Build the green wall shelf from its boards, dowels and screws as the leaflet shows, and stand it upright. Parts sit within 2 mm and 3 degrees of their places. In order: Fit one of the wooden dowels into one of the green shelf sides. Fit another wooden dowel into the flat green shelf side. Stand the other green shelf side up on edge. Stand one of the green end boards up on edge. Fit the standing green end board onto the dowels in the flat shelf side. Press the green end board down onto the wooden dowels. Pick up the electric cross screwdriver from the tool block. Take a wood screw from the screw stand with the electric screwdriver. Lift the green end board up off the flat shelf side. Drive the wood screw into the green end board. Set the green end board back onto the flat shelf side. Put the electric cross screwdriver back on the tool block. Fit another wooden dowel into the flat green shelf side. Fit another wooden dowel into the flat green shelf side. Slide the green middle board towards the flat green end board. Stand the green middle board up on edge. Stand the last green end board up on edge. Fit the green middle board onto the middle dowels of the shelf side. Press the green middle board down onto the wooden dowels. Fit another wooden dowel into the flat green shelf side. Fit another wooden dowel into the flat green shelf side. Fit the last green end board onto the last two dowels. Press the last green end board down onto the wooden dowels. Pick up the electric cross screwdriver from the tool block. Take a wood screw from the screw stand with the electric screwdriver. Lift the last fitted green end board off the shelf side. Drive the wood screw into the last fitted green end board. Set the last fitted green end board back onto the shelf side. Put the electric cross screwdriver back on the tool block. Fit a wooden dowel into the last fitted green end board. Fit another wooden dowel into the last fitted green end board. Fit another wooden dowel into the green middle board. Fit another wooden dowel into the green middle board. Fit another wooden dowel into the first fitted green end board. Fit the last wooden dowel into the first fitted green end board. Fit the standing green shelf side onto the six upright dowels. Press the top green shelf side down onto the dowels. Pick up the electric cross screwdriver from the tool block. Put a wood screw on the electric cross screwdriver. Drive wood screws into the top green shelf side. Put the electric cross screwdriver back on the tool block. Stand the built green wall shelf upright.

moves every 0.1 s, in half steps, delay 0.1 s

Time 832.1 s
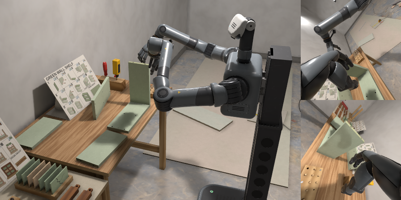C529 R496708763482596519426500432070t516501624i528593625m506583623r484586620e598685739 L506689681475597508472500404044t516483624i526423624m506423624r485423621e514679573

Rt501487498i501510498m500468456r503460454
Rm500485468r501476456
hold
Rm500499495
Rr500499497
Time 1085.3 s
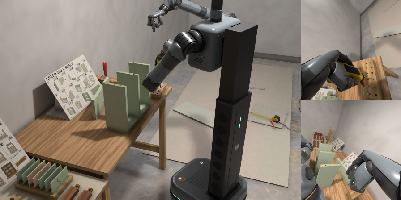C529 R507656763485593467412472461000t524544581i524548624m506544575r487541567e617650805 L520722762478597496518501402035t516479623i526428624m506427625r486432621e501698659

L501510497
L499508498t510445469r500508498
hold
hold
hold
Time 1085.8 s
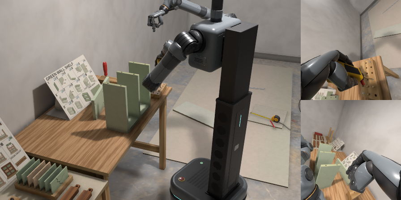C529 R507656763485593467412472461000t524544581i524548624m506544575r487541567e617650805 L520722762478597497518501402035t518479623i526428624m506427625r486433621e501699659

hold
hold
hold
hold
L500496500
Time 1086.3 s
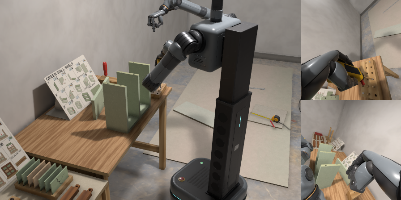C529 R507656763485593467412472461000t524544581i524548624m506544575r487541567e617650805 L520722762478597497518501402035t518479623i526428624m506428625r486433621e501699659

L500486500
L500476500
L502472499
L502470499
L502470499
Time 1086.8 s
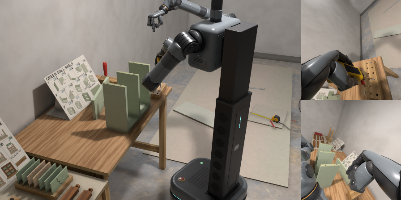C529 R507656763485593467412472461000t524544581i524548624m506544575r487541567e617650805 L520717762478597496518500402035t518479623i526428625m506428625r486433621e501698660

L501470502
L501468502
L500462500
L502460499
L502472499
